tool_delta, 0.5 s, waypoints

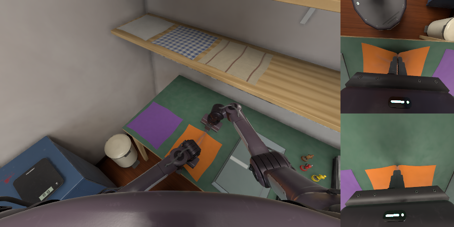R 230 768 415, -6 100 4, 79 7 -61, 0. L 76 766 218, -6 100 4, -78 -7 62, 3. Base. Head 0 54. Camera 821, 0 82 58, 100 0 0

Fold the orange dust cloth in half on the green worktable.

R496500501500500500528 L500500500500500500503 E501500
